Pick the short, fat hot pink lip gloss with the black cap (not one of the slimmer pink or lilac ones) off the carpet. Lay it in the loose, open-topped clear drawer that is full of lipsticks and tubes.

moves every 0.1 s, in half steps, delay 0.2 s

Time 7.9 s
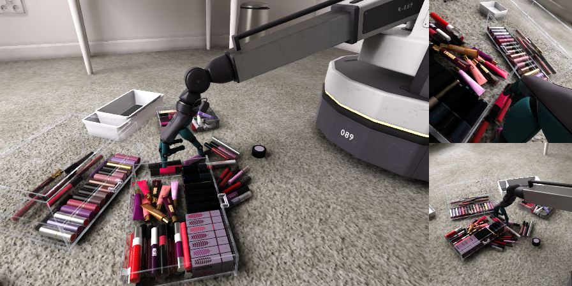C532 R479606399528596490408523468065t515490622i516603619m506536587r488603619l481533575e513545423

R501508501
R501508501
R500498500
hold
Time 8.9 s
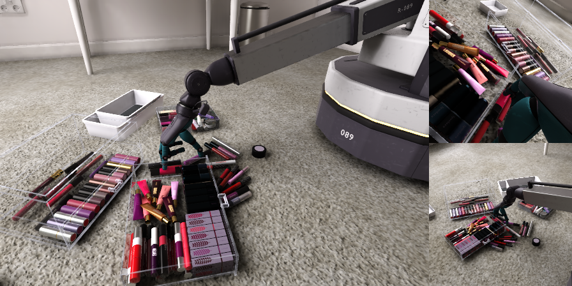C532 R479608399528596490408523468065t515490622i516603619m506536587r488603619l481533575e513547423

R500502506524510503500
R501504508529512504500
R499506513530514505500
R498508514530514505500
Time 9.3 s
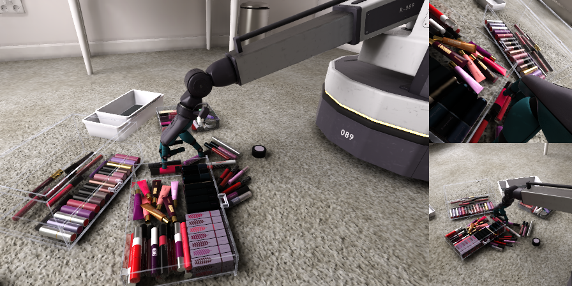C532 R478607400525597500406524476065t515490622i516603619m506536587r488603619l481533575e515546417

R497512521526512504500
R496510520517508502500
R496504523510504501500
R496502526
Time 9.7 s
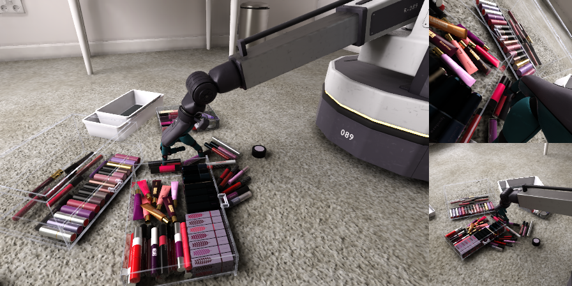C532 R478609404522596515403523490065t515490622i516603619m506536587r488603619l481533575e516547412

R496500526
R496494520499498499500
R499482510494498498500
R500470500490496496500
